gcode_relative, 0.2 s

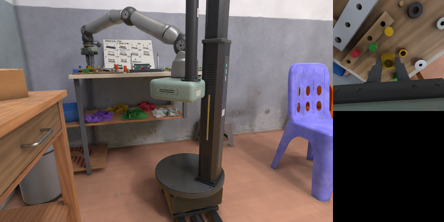R 734 73 854, 0 0 -100, -100 -10 0, 26. Base. Camera -423 909 876, 52 -81 -26, -84 -54 -1

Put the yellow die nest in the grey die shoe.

G91 G1 X-20.6 Y-4.6 Z28.6 A0.0 B-0.1 C-3.8 S0.4
